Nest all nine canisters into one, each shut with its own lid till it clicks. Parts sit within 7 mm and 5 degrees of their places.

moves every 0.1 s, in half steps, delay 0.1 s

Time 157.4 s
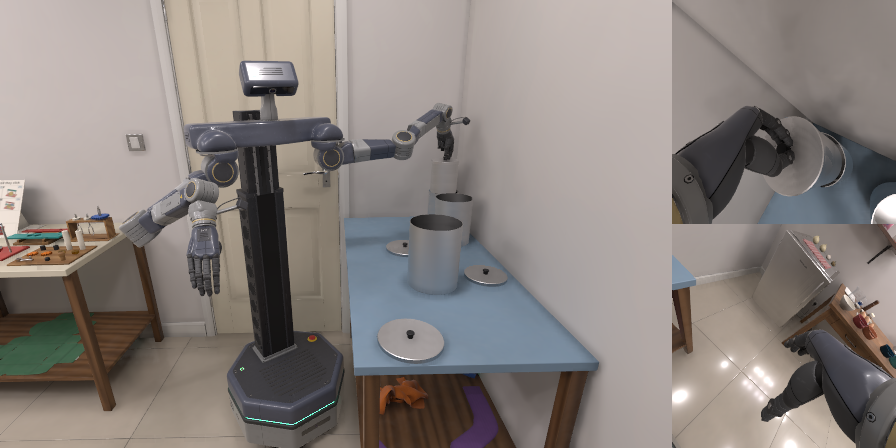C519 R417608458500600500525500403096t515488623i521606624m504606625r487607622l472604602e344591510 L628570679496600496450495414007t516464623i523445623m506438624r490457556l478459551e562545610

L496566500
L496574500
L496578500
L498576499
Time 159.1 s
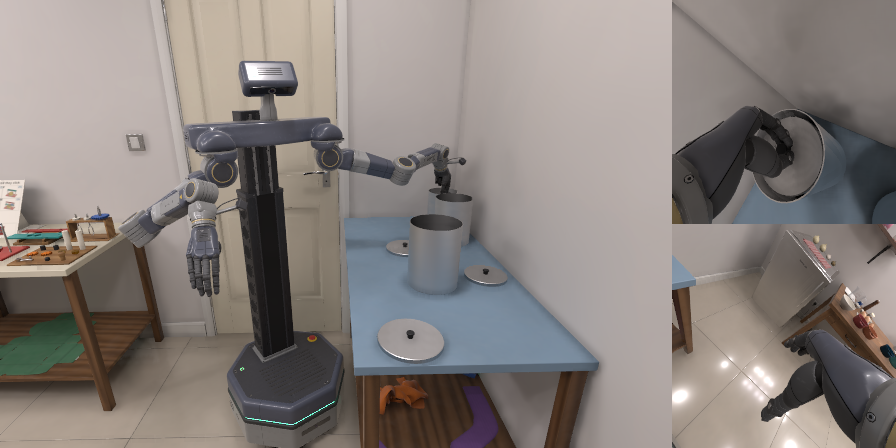C519 R417609458500600500525500403096t515488623i521606624m504606625r487607622l472604602e344591510 L628612679496600497450496414007t515465623i522446623m506439624r490457556l478459551e561569604

L496508498504500491500t499497499m500503499
Lt500501500i500499500m500499500
L497508501501500498500t500503500i500498500m500498500
Lt500504501i500497500m500497500
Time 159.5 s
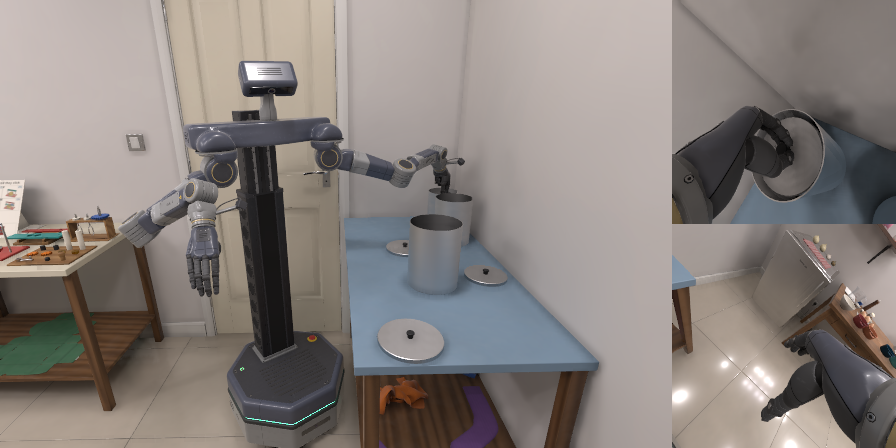C519 R416609457500600500525500403096t515488623i521606624m504606625r487607622l472604602e344591510 L628612679500600499450499413008t515465623i523445624m506438624r490457556l478459551e561571601

L497504501t500506501i500495500m500495500
L497498501t500515502i501484501m500487501r500500503l500500503
L498494499t499518502i501485502m500486501r500501504l500501503
Lt499518501m500491501r500502507l501502506
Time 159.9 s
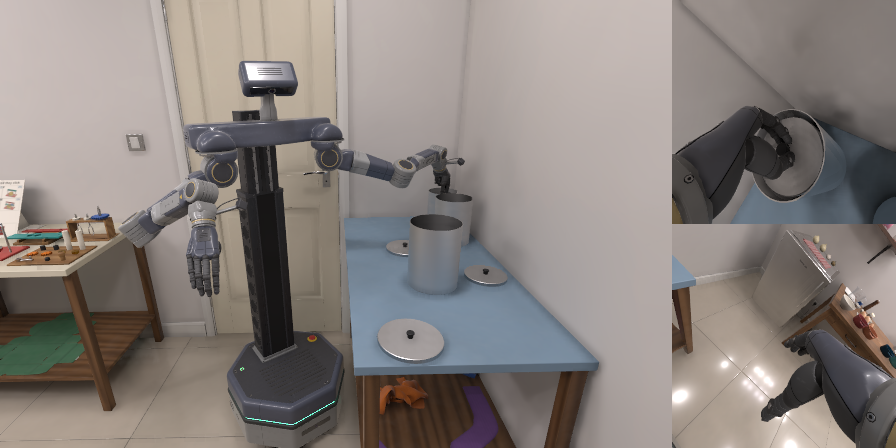C519 R417609458500600500525500403096t515488623i521606624m504606625r487607622l472604602e344591510 L628611679500600499450499413020t516470623i523437624m506431624r490457557l478459552e561571601

Lt500509500m500499500r500501504
Lt500499500i500498500m500503500r500499503l500500503
Lt500495500r500500502l500500502
Lr500500502
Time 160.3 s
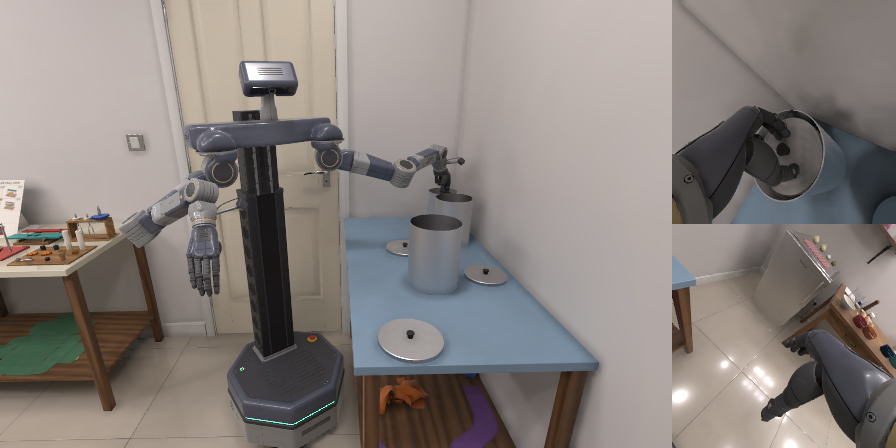C519 R417608458500600500525500403096t515488623i521606624m504606625r487607622l472604602e344591510 L628611679500600499450499413044t515485624i524427625m506424625r490459563l479460558e561571601

hold
L499498502r500501501l501500501
Lr500501501
L499498502
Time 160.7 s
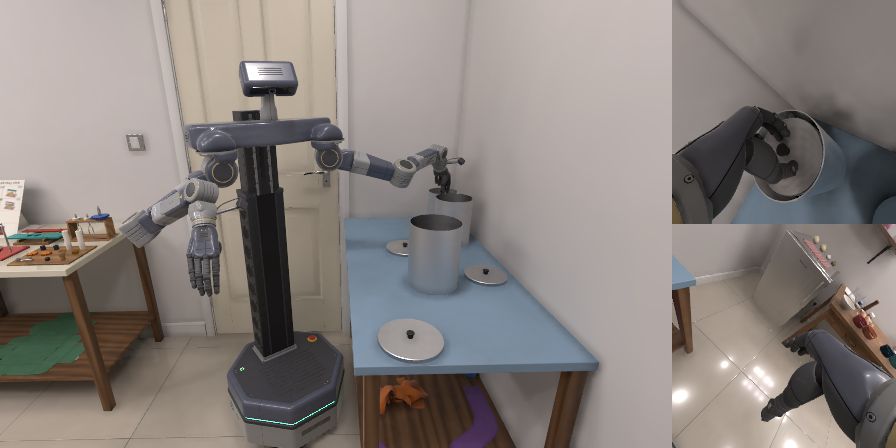C519 R417608458500600500525500403096t515488623i521606624m504606625r487607622l472604602e344591510 L628611679500600499450499414039t515481624i524426625m506426625r490459565l479461559e561571601

hold
hold
L497488501
L497478501
L497462501
